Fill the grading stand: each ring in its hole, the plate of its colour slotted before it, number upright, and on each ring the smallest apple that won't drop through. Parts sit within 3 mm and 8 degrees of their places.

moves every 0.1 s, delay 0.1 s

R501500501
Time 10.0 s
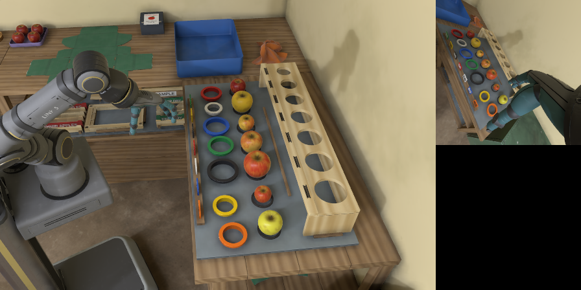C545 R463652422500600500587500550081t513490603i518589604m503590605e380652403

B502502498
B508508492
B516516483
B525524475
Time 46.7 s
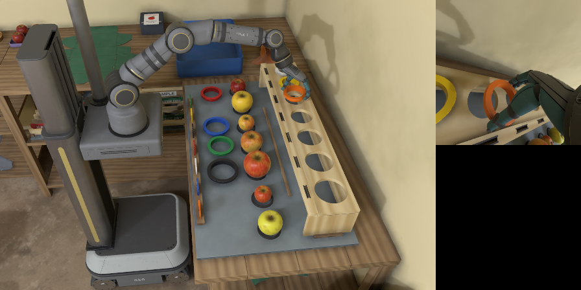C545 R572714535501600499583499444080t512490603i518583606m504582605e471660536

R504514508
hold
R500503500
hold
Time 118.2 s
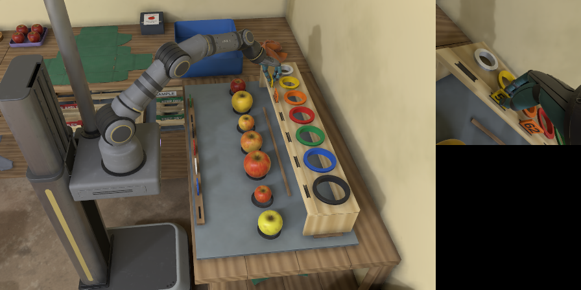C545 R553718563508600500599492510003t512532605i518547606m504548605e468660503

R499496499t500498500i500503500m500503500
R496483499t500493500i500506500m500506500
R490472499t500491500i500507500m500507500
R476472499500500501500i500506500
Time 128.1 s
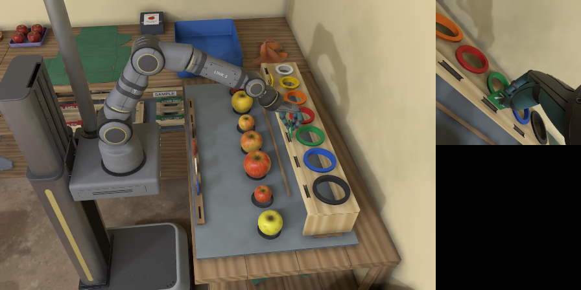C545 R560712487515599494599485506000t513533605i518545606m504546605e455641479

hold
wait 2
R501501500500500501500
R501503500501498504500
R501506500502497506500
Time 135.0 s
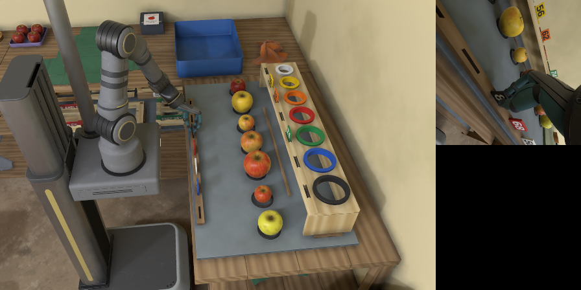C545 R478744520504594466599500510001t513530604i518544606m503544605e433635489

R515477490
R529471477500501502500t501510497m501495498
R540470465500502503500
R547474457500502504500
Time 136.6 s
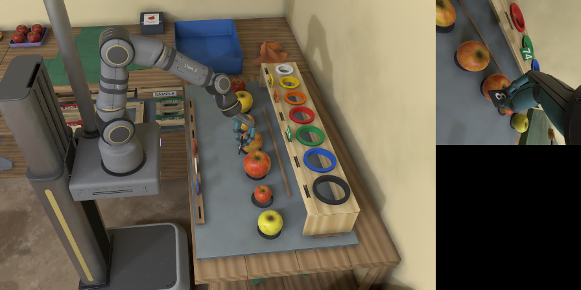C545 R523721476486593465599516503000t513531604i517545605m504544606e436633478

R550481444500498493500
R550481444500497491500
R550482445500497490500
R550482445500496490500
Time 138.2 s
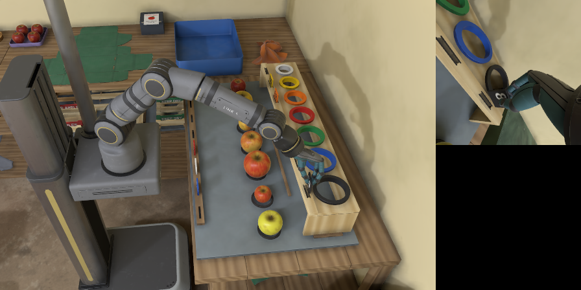C545 R567712430509594467599494510000t513531604i517545605m504544606e464648462

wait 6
R500501500499499501500
R500503500498496502500
R499506501497493503500
R499507500496491503500
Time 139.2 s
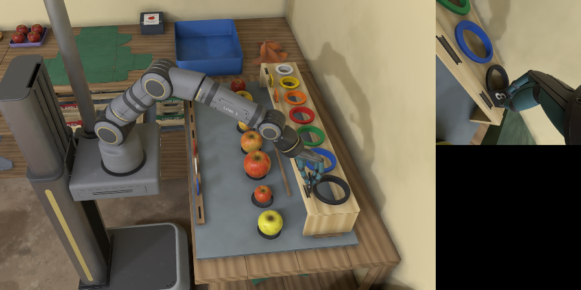C545 R567712430509594466599495511000t513531604i517545605m504544606e465648462

R499507501496491503500
R499508500
R500508500
R500508500
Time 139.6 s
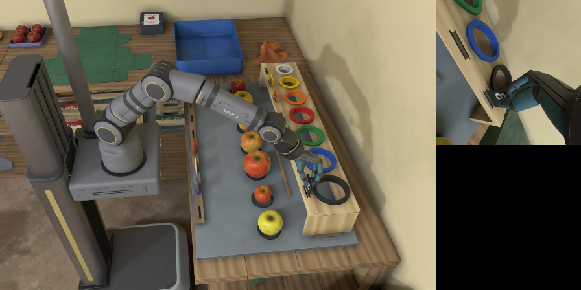C545 R567714430509593463598498519000t513531604i517545605m504544606e465649460

R500508500500499501500
R500508500
R500508500
hold
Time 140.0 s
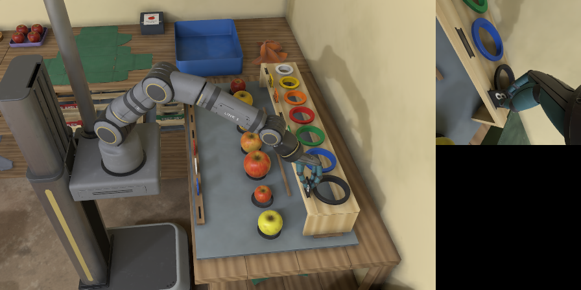C545 R566717430509592463598499521000t513531604i517545605m504544606e465650460

hold
hold
hold
R500500500t500507498i500495498m500496498
R500501500t500502499i500499499m500499499
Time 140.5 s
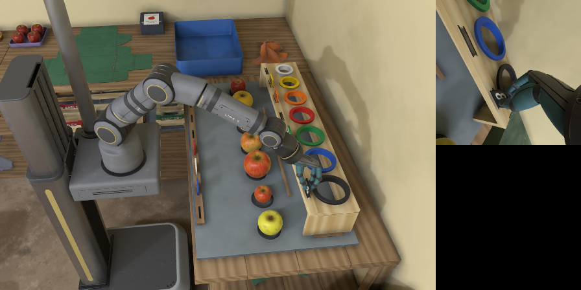C545 R566718430508593463598500521000t513531604i517545605m504544606e466650460

Rt500499500i500501500m500501500
Rt500499500i500501500m500502500
R500499500t500498500i500502500m500502500
R500496500t500498500i500503500m500503500
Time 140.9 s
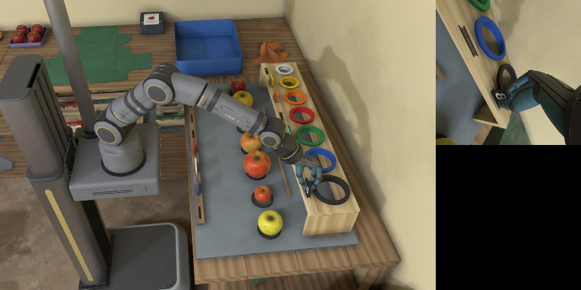C545 R566719430508593463598500521004t513530604i517546605m504545606e466650460

R500488500t500494500i500507500m500508500
R499478499t500490500i500511500m500512500
R495472499t500493500
R490472499
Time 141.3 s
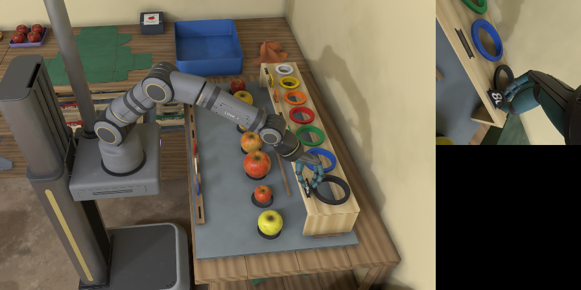C545 R566715430509592463598499521019t513523605i517554605m504554605e465650460

R491479499
hold
hold
hold
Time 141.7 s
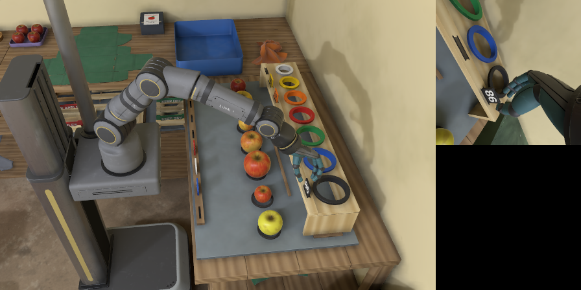C545 R564709430509592463598499521025t513521604i517558605m504558606e462647461

hold
B500502500
B500511500
B500526500
B500542500
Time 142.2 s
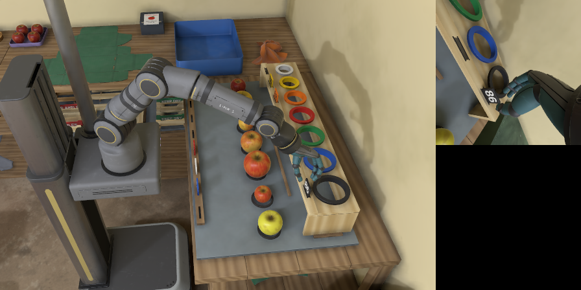C545 R564709430508593463598499521025t513521604i517558605m504558606e462647462

B500554500
B500561500
B500562500
B500559500
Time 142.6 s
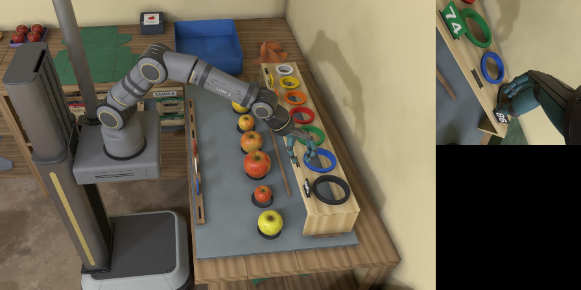C545 R562709451508593463598500521025t513521604i517558605m504558606e460647481

B500552500
B500541500
B500526500
hold
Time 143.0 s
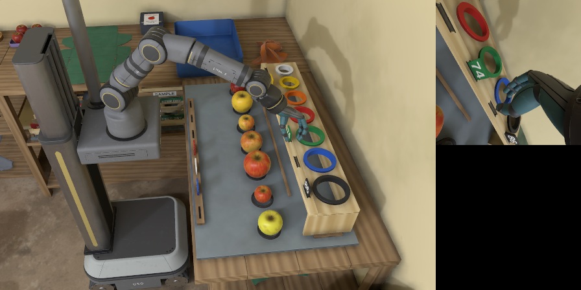C545 R559709472508592463598500521025t513521604i517558605m504558606e457647503

hold
hold
hold
hold
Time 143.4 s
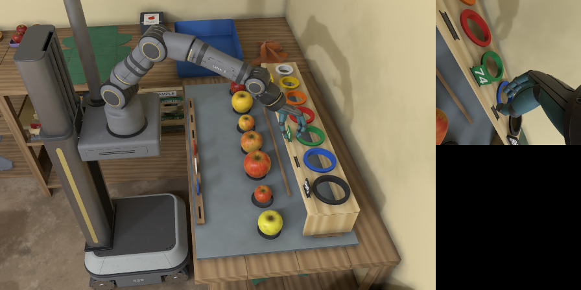C545 R559709474508593463598500521025t513521604i517558605m504558606e457647505

hold
hold
R486501500501500500500t500502500i500499500m500499500
R470502500503501501500t500506499i500497499m500498499
R452500499506502501500t499501500i500498500m499499500
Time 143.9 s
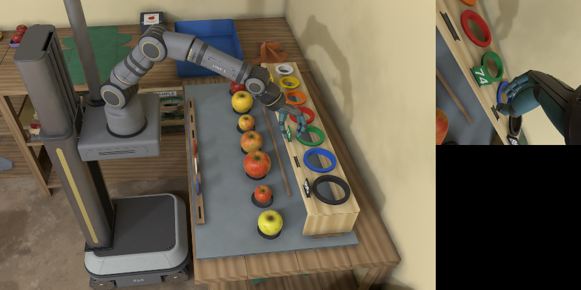C545 R559709474508593463598500521025t513521604i517558605m504558606e457646505

R439498499508502501500
R432495499509503502500
R429494499510503502500t500499500
R428497499511503503500
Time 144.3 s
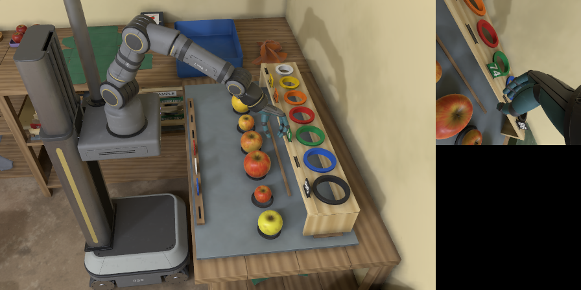C545 R543709474507595469598499519022t513522604i517556605m503557605e444639506

R428503500512503503500
R430513500512503502500
R432522499511503502500
R435530499511503502500
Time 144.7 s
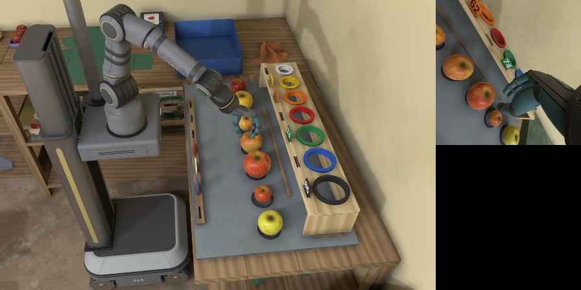C545 R521709474504598480599499516022t513522604i517556605m503557606e430634511

R438536499510503502500
R441540499510503502500
R444542499509502502500
R447543499508502502500
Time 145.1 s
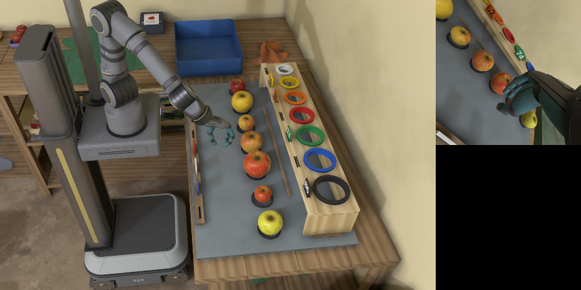C545 R501719474502600491599499513022t513522604i517556605m503557606e423632515

R452542500507502502500
R464539500
R478533500503501501500
R490523500
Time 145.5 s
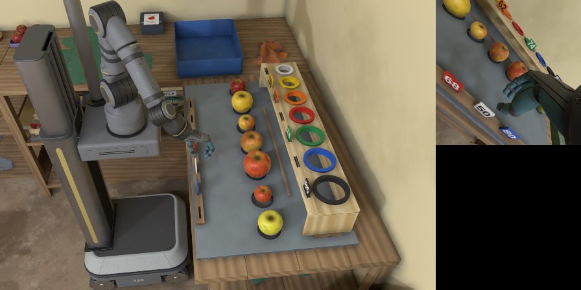C545 R486732474501600499599499510022t513522604i517556605m503557606e423632514

R496514500501500501500
R499506500
hold
hold
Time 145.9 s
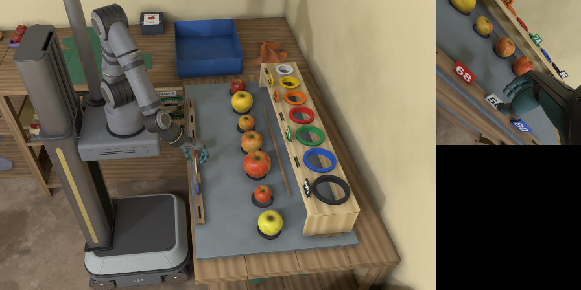C545 R483738474500600500599500510022t513522604i517556605m503557606e425633510

hold
hold
hold
R502500500
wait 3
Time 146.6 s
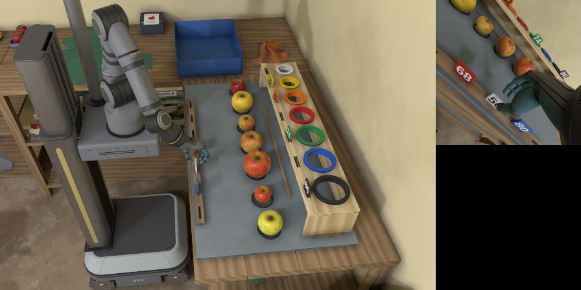C545 R483738474500600500599500510022t513522604i517556605m503557606e425633510

hold
R500507500t500504500i500495500m500494500
R500514500
R500519500t500504500i500495500m500494500
R500518499t500504500i500495500m500494500
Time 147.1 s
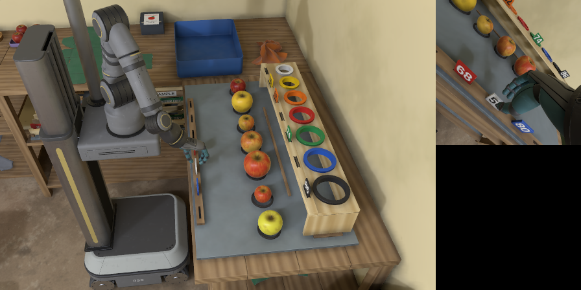C545 R483739475500600500599500510016t513524604i517553605m503553606e426633509

R500513500t500504500i500495500m500494500
Ri500495500m500494499
Rt500504500i500494500m500494499
Rt500504500i500494500
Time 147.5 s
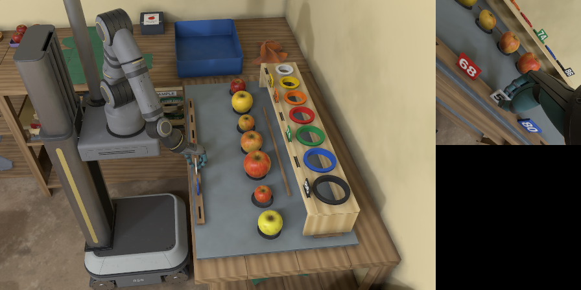C545 R483744474500600500599500510006t513529604i517548606m503546606e429634505

Rt499500500i500496500m501500500
Rt500504498i500497498m501499499
Rt501509497i500496497m501498498
Rt501512496i500495497m500497498
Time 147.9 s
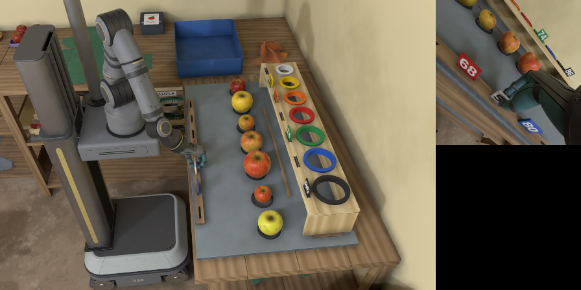C545 R483744474500600500599500510003t513529605i518544606m504545605e429634505

Rt501510497
Ri499494498m500496499
R501498501
R505488505
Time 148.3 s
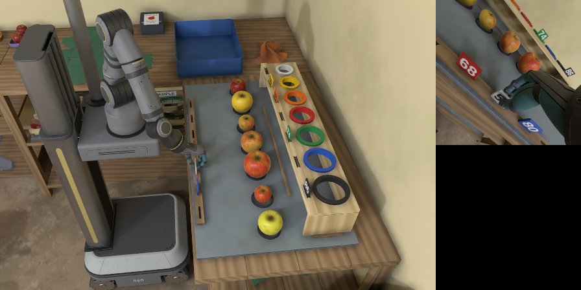C545 R483744474500600500599500510001t513531604i518544605m503545605e429634505

R510478513500499500500
R521472525500497501500
R530473536500495502500
R538477542499493504500
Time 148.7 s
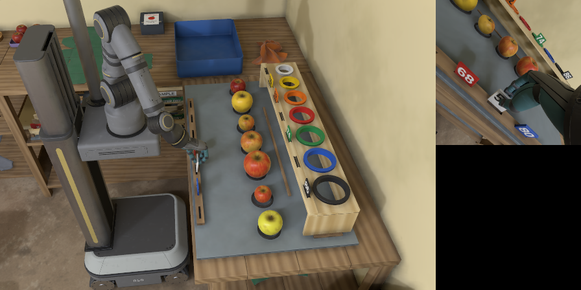C545 R485739477500600500599500511001t513531604i517544605m503544605e426633510

R541480543499491504500
R542482541499490505500
R541484540499489505500
R542485539499489505500
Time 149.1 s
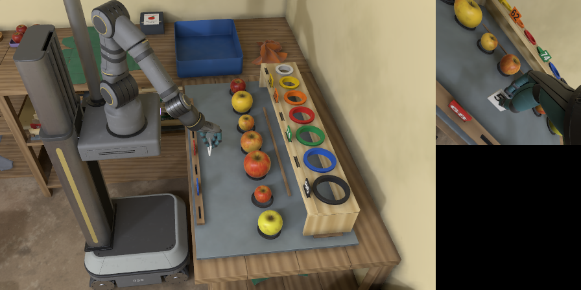C545 R497733490495600499598505519001t513531604i517544605m503544605e425633514

R542486540499489505500
R543486543499489505500
R544486546499489505500
R544485551499490505500
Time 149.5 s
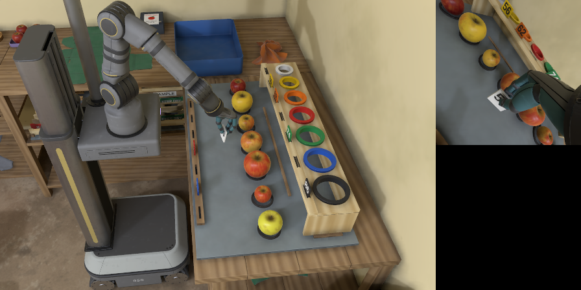C545 R509729502490599496595511531001t513531604i517544605m503544605e430633513

R545484556499490504500
R544483560499493503500
R542483564499495502500
R538483566500498500500
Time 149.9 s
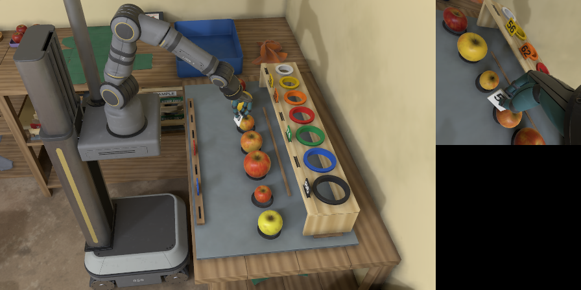C545 R522724518485599494590516541001t513531604i517544605m503544605e438636513

R534482567501501498500
R528483565502505496500
R523483561502508494500
R519485555503511493500
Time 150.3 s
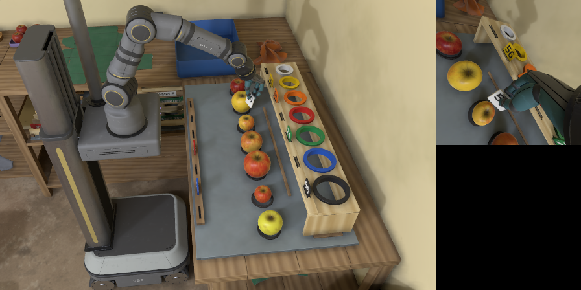C545 R533719539486599493590516541001t513531604i517544605m503544605e446638517

R516485550503512492500
R514487546503512492500
R512487543503512492500
R512487542502512492500
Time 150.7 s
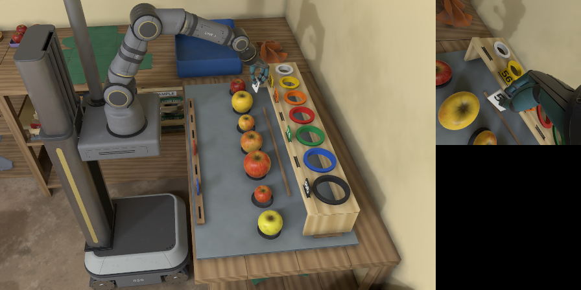C545 R539714555492600497595508531001t513531604i517544605m503544605e448639523

R514488542502512492500
R517488546502512492500
R521488549502511493500
R523490549501509494500
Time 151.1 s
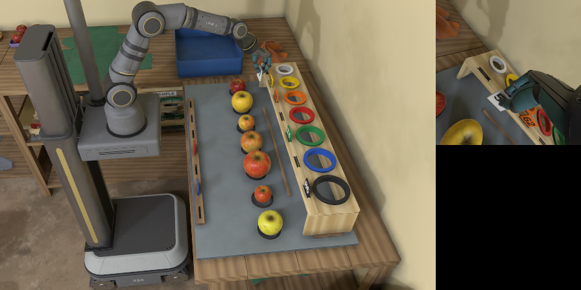C545 R543711568500600500598500519001t513531604i517544605m503544605e449641531

R523494544501506496500
R518503532500504497500
R512510520m500496498
R506511509
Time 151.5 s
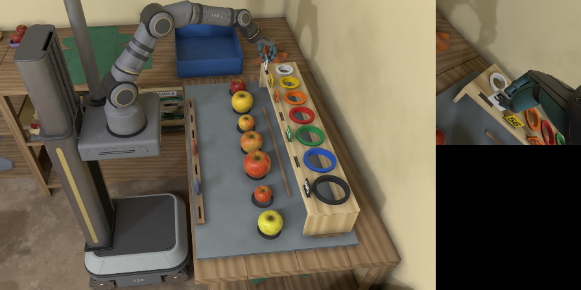C545 R550708582505600500599495511001t513531604i517544605m503544605e454647539

R502508503
hold
hold
hold
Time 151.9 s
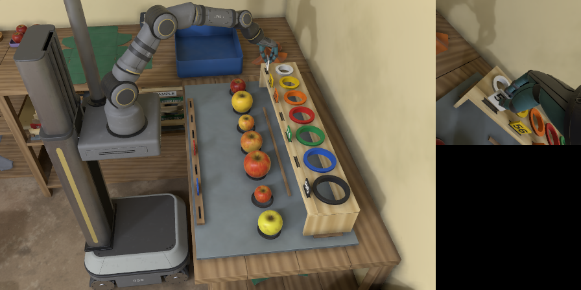C545 R551711585506600500599494510001t513531604i517544605m503544605e456649542

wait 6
R500501498501498499500
R499503498502495498500
R499505498502494497500
R499506498502495498500
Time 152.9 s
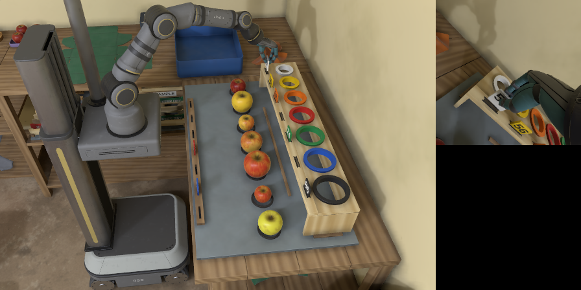C545 R551712585507600501599493511001t513531604i517544605m503544605e456649541

R500507499
R500508499
R500508499
R500508499m501495497
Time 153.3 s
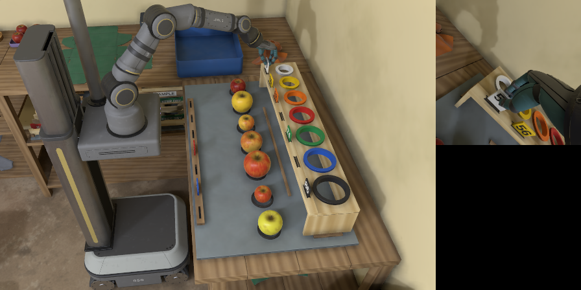C545 R551714585508600503598491516001t513531604i517544605m503544605e456648540

R500508499
R500508499
R500507499
hold
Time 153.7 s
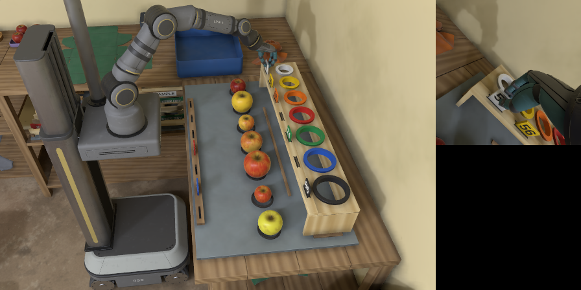C545 R551717585508600503598491516001t513531604i517544605m504543605e456649541

hold
hold
hold
R500500499t500505499i500497499m500498499
Rt500501500i500499500m500499500
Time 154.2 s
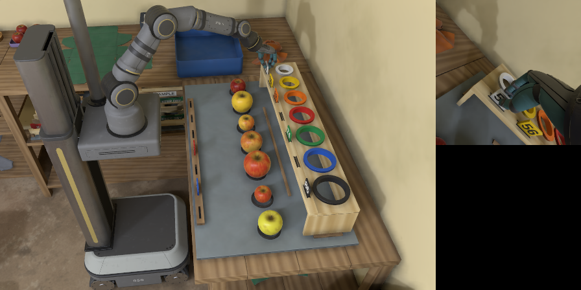C545 R551718585508600503598491516001t513531604i517544605m504544605e456649541

R500501499t500499500i500501500m500501500
R500500499t500499500i500502500m500502500
R500499499t500498500i500502500m500502500
R500495499t500497500i500503500m500503500
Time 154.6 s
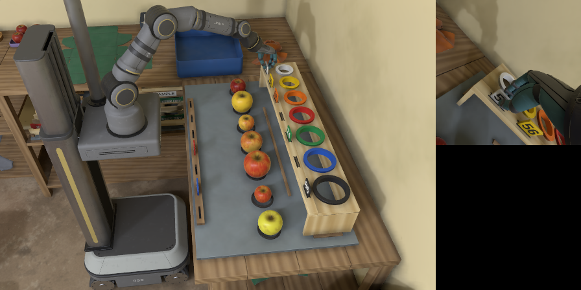C545 R551718585508600503598491516004t513529604i517546605m504545605e456649541

R498483496t500492500i500510500m500510500
R494472491502500501500t500494500m500510500
R484472475504500503500
R475481458506500507500
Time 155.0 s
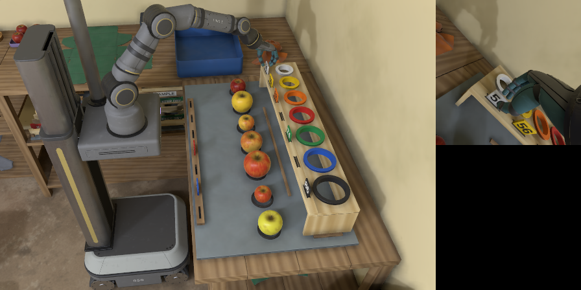C545 R550713583508600504598492516019t513523605i517554605m504554605e455648540

R471494446507500510500
R472502442507500512500
R475508443507499513500
R477510445507499513500
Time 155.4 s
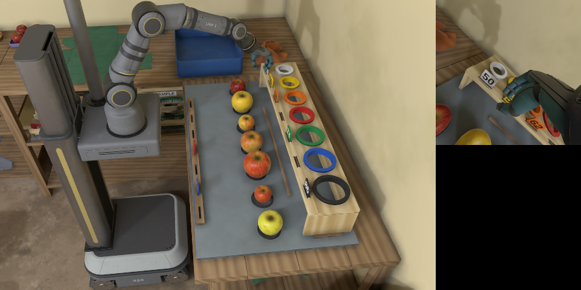C545 R542711568499599510599500515022t513522604i517556606m504556605e449641529

R478512446508499512500
R478512446508499511500
R476512446508499508500
R474512447508500507500
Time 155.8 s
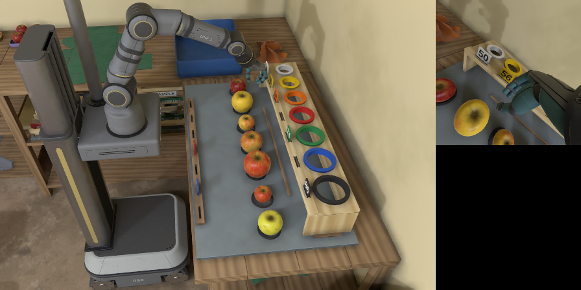C545 R534715552486597518598511516022t513522604i517556606m504556605e445638520

R472511450507500504500
R470511452507500503500
R469511455507501501500
R467511457507501500500
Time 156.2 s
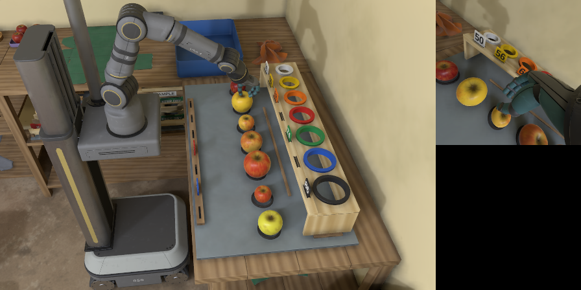C545 R526718537482595526597514517022t513522604i517556606m504556605e440636515

R465511459506501499500
R463511460506502498500
R461511462506502497500
R459512462506502497500
